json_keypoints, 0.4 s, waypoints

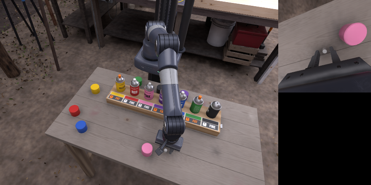R 650 268 23, 0 -1 -100, 0 -100 1, 36. Base. Camera 1019 262 820, -62 -23 -75, -37 93 2
{"arm": {"points": [650.6, 268.5, 143.0, 650.1, 295.5, 22.8, 650.3, 239.9, 23.2]}, "base": [0.0, 0.0, 0.000]}

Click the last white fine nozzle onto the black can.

{"arm": {"points": [650.1, 268.2, 137.2, 650.0, 280.8, 17.2, 650.0, 254.2, 17.3]}, "base": [-0.6, -0.4, 0.000]}
